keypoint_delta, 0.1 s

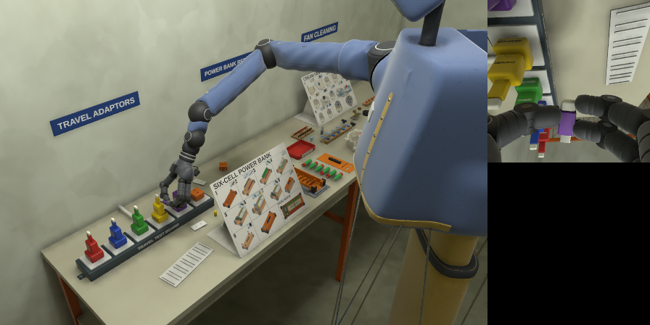R -292 960 1229, -38 82 -43, 67 -8 -74, 12, tips 0 -19 157, 15 16 159, -15 16 159. Base. Camera 1134, -1 54 84, 100 1 0

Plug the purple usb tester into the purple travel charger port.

R510488517495481472467472486t500512493i500490495m500489495 B500500500
